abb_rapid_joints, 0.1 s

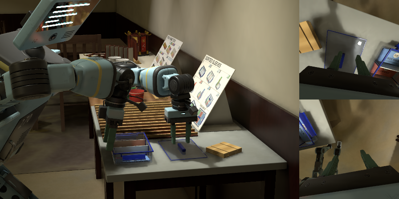R joints 153 42 -113 108 116 -90 40, 459 -218 136, -17 -8 -98, 35 -94 1, 68. L joints 123 4 -86 48 86 -93 -24, 658 58 60, 0 0 -100, -92 -38 0, 42. Torso joints 307. Base. Camera 807 -1562 625, -16 96 -25, 99 16 0
T_ROB_R: MoveAbsJ [152.6,41.7,-113.3,108.1,115.9,-89.6,39.6], vmax, fine, tool0;
T_ROB_R: g_MoveTo 68.3;
T_ROB_L: MoveAbsJ [122.5,4.2,-85.6,47.7,86.2,-92.6,-24.2], vmax, fine, tool0;
T_ROB_L: g_MoveTo 42.4;
Set_torso [306.6];
Set_base [0.0,0.0,0.0];

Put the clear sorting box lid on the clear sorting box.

T_ROB_L: MoveAbsJ [122.5,4.9,-85.5,48.5,86.1,-92.7,-24.2], vmax, fine, tool0;
Set_base [0.1,0.0,0.0];
